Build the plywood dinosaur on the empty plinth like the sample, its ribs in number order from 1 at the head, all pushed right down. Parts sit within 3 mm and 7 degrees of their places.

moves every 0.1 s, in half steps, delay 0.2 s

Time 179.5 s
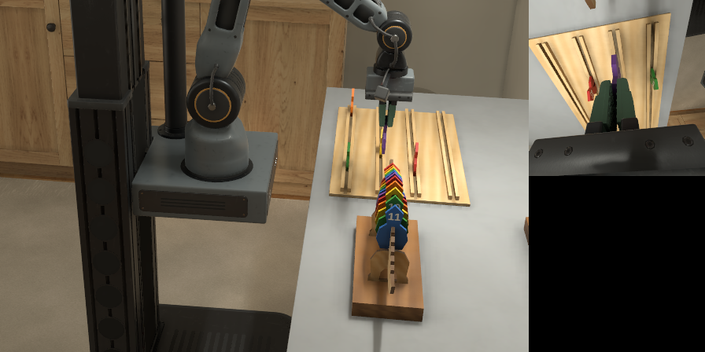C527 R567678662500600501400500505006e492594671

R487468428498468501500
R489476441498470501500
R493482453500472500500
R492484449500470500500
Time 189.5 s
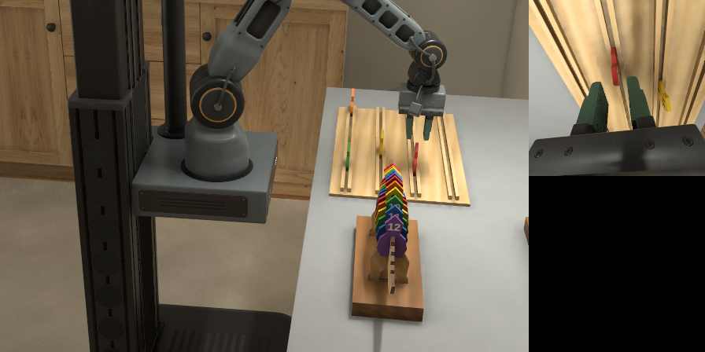C527 R589699684499600501401499512026e519603676

R500534500
R500524500
R500514500
hold
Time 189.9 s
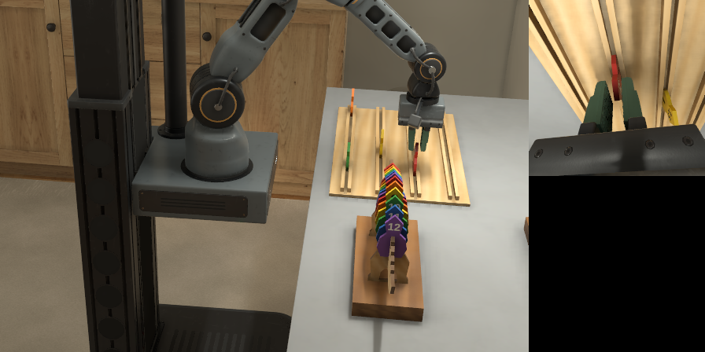C527 R589706684499600501401499512015e523606676

hold
R500502500499500498485
hold
hold
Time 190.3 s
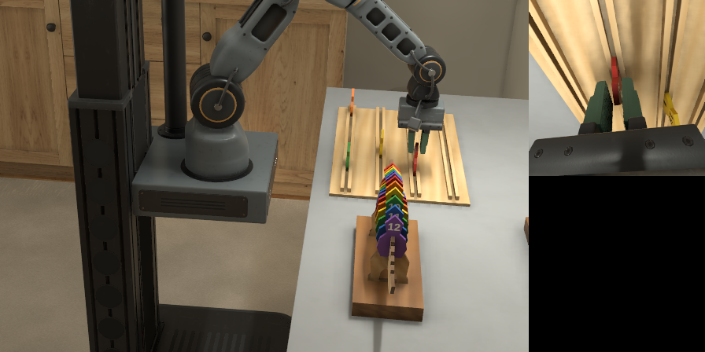C527 R589706684500600501401500512015e523606676

hold
hold
hold
R500498500
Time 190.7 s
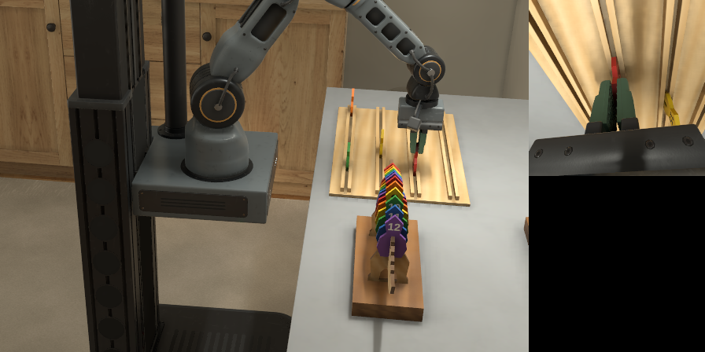C527 R589706684500600501401500512006e523606677

R500484500
R500466500
R499436498
R498412497
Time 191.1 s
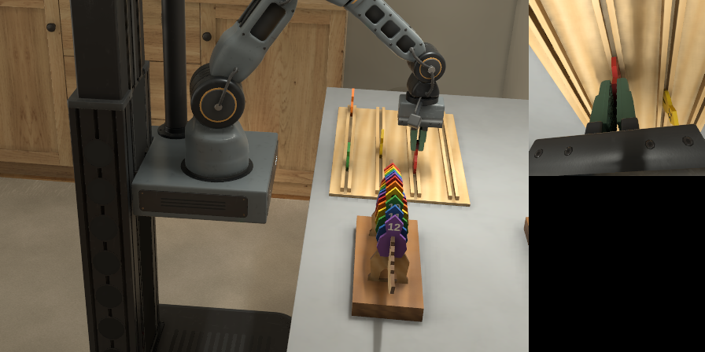C527 R589702684500600501401500512006e521604676

R495406484501494502500
R490416465500486503500
R480440435498476501500
R472462411500468500500
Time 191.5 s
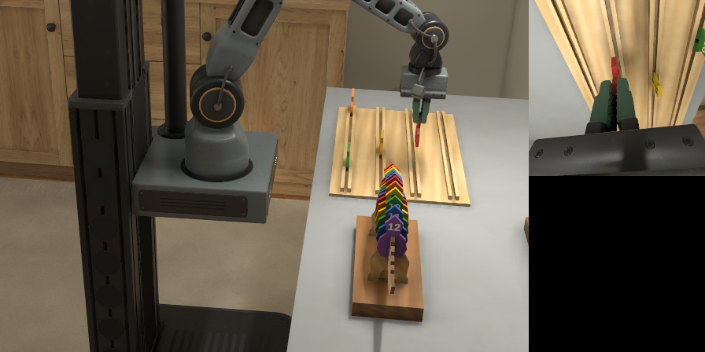C527 R589685681500600501400500508006e514600675

R470472401500464500500
R468474399498464501500
R467472398498464501500
R469472396500462500500
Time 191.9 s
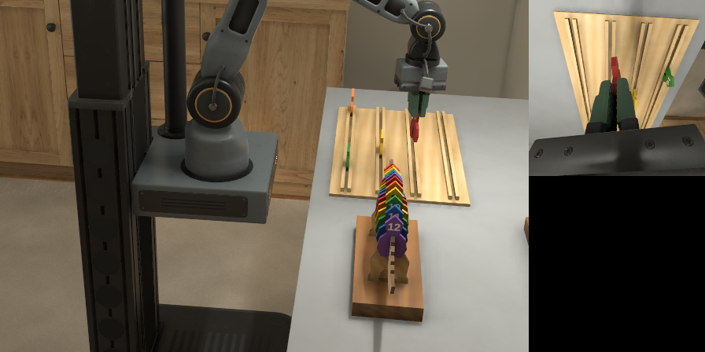C527 R583676663500600501401500485006e505597670

R470472398499462498500
R470472398497462500500
R468472399498464501500
R470472398498464501500
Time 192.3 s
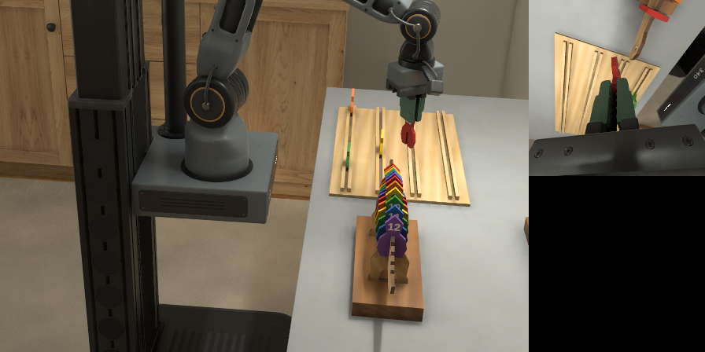C527 R576669641500600501409500458006e499595666

R470474398498464501500
R468474399498466501500
R470476405500466500500
R473478413500466500500
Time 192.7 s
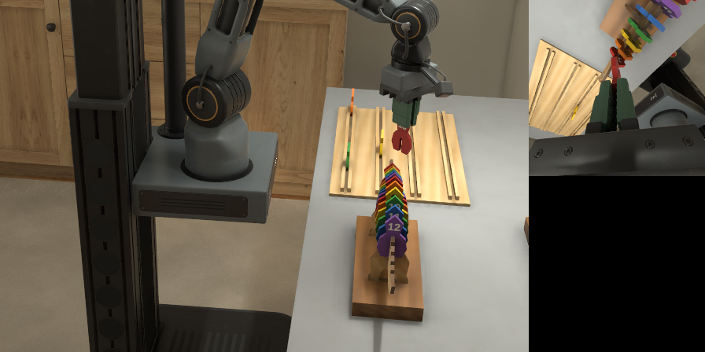C527 R569662619499600501424500435006e498596662

R476484416498466501500
R476488416497468500500
R473494408499468498500
R469500404500468500500
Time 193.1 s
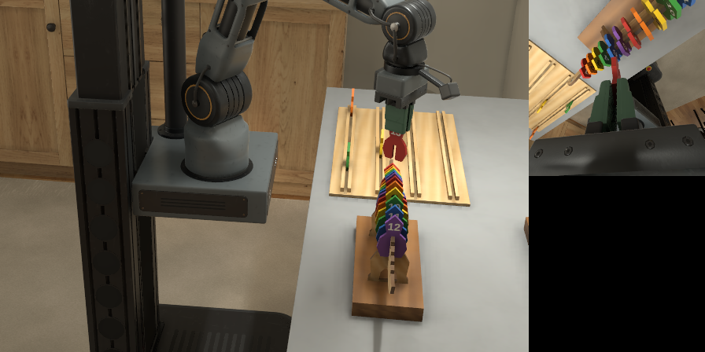C527 R562657597499600500445500416006e500598654

R471504402498466501500
R472508407498466501500
R471516407500466500500
R471522410500466500500
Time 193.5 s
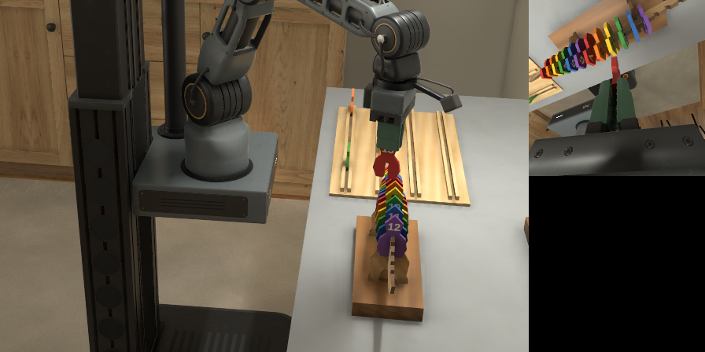C527 R556657577499600500468500405006e503603643

R478520429497474500500
R485516456497484500500
R494508482
R500504493500498500500
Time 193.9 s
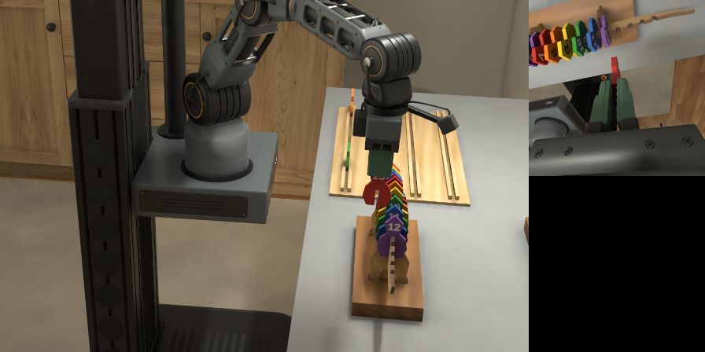C527 R551660562499600500485500401006e505608634

R501502502
hold
hold
hold
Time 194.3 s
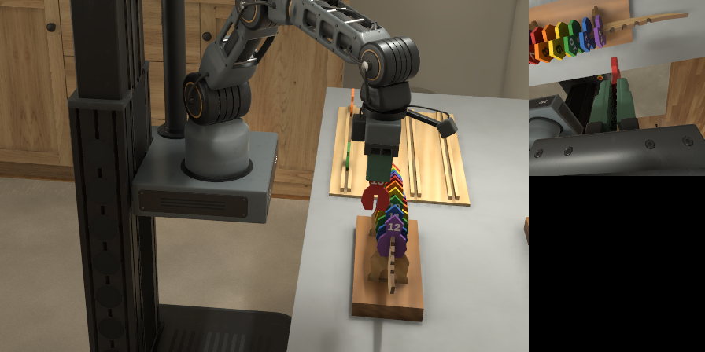C527 R550661561499600500487500401006e505609632

R500502500
R504508499
R514518499
R528534497
R539552496
R538558494
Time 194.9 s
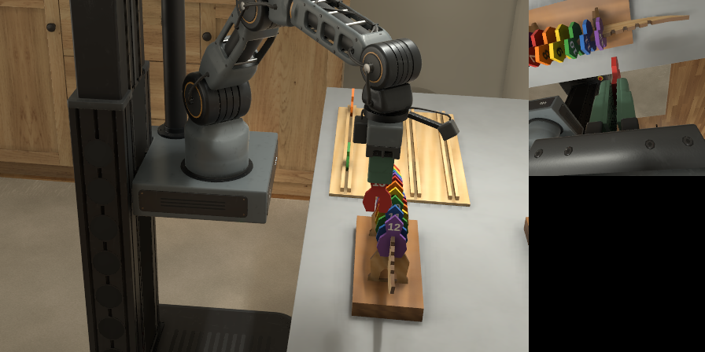C527 R552662561499600500487500401006e506610632

R525556497501500502500
R509546499
R503538500
R500532500
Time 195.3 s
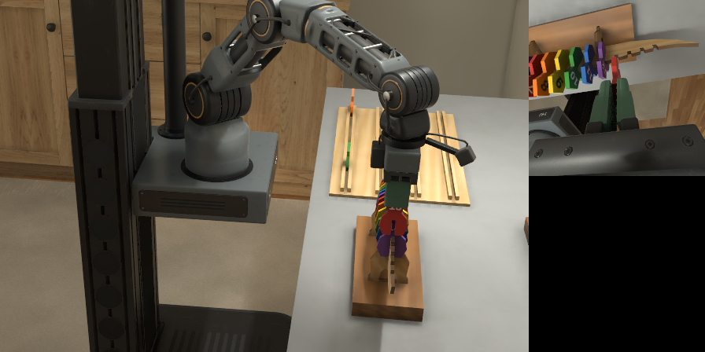C527 R559673560499600501487500401006e511614628

R500532500
R500532500
R500532500
R500530500
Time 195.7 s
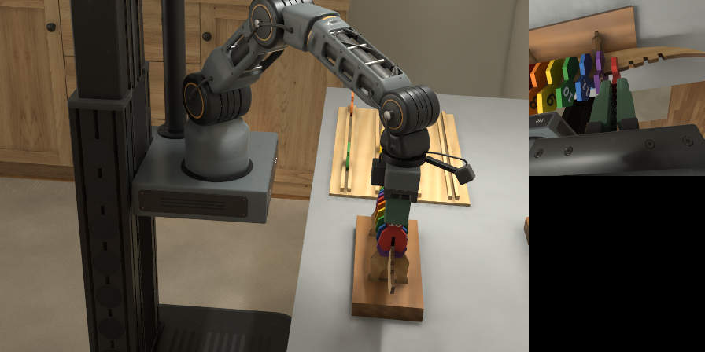C527 R559682560499600501487501401006e512616627

R500524500
R500516500
hold
hold
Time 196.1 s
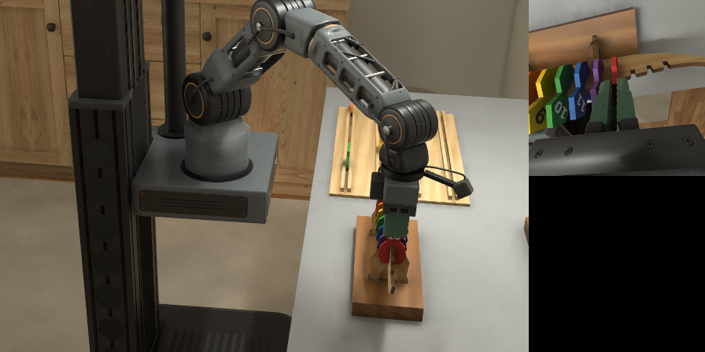C527 R559687560498600501487501401006e513617626

R500504500500500500510
R500504500498500501504
hold
R500504500500500500500
R498500501
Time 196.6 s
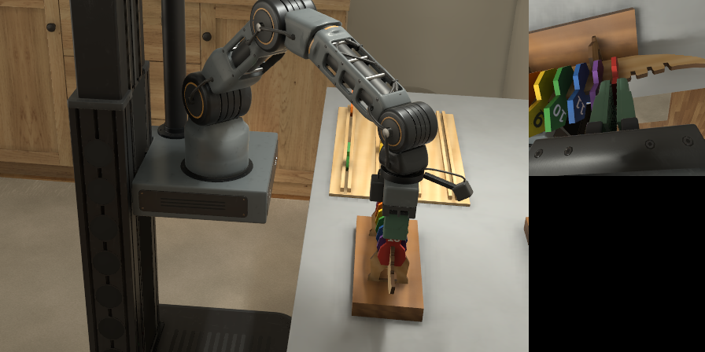C527 R559687560498600500487500401006e513617626

R498484501
R500466503
R501442514500504500500
R500430534500508500500
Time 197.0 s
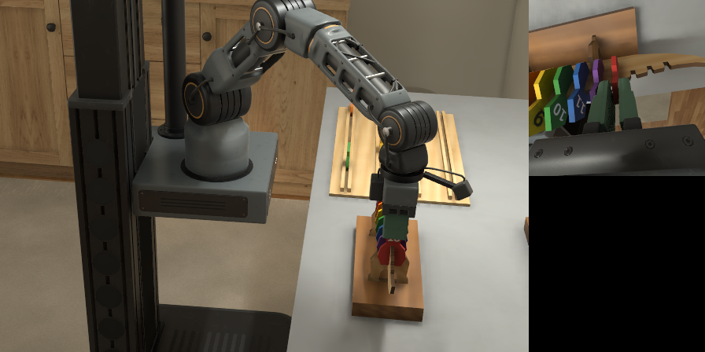C527 R559685560498600500487500401009e512616627

R500446567500512500500
R501476596500518500517
R502494608500524500500
R501500606500524500500
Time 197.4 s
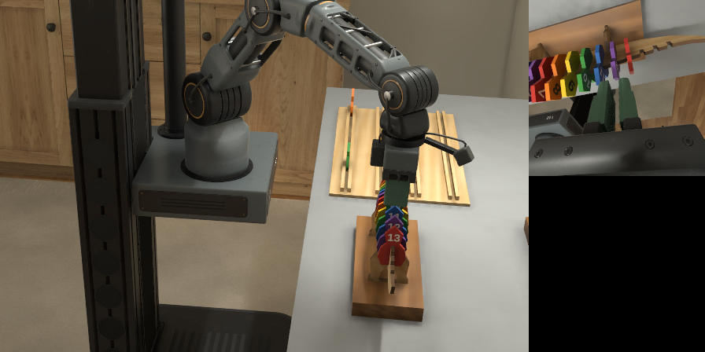C527 R559673567498600500482500402009e509610634

R500502602500522500500
R500504602502522499500
R500508599503522500500
R501514596503524500500
